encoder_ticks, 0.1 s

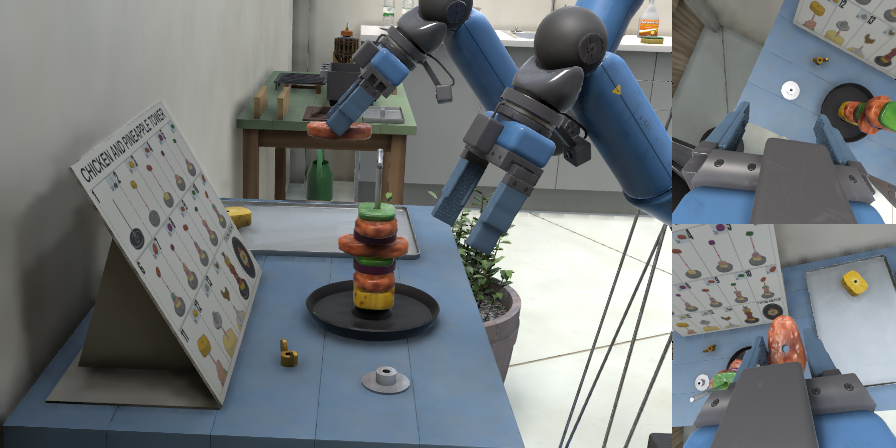R joints -29 22 113 -23 -100 25, 592 -36 248, 64 -10 -76, -14 -99 0, 55. L joints 17 9 128 6 -109 -8, 504 325 199, 46 5 -88, 10 -99 0, 94. Torso joints 680. Base. Camera 778 1197 474, -14 -94 -30, -99 14 3
1722,2296,3333,1781,912,2338,55,2244,2145,3507,2113,804,1954,94,680,0,0,2048

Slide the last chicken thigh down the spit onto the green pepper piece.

1655,2346,3303,1742,870,2380,52,2244,2145,3507,2113,804,1954,94,680,0,0,2048
